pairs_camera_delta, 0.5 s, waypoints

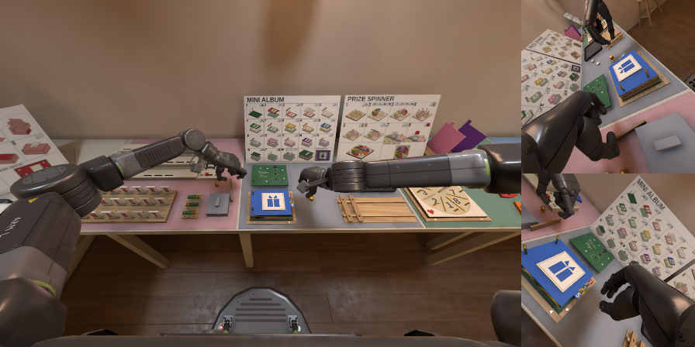R 160 65 612, 0 67 75, -27 -72 64, 10, tips 15 34 125, 24 59 125, 6 60 126, -10 40 66, -21 39 60. L -113 25 692, 0 67 74, -99 11 -10, 21, tips 16 -22 107, 17 -73 108, 6 -43 74, -10 -40 66, -21 -39 60. Base. Head 0 47. Camera 605, 0 -66 -75

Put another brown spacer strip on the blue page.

R: position x=+0 y=+0 z=+0 grip=+1 thumb thumb_x=+0 thumb_y=+0 thumb_z=+0 index index_x=+0 index_y=+1 index_z=+0 middle middle_x=+0 middle_y=+1 middle_z=+0 ring ring_x=+0 ring_y=+0 ring_z=-1 little little_x=+0 little_y=+0 little_z=+0 | L: position x=-1 y=+41 z=+50 rotation rx=-0.1 ry=+0.0 rz=+0.1 grip=+1 thumb thumb_x=+0 thumb_y=+0 thumb_z=+0 index index_x=-1 index_y=+0 index_z=+0 middle middle_x=+0 middle_y=+0 middle_z=+0 ring ring_x=+0 ring_y=+0 ring_z=-1 little little_x=+1 little_y=+1 little_z=+0 | base forward=+0 left=+0 turn_left=+0.0
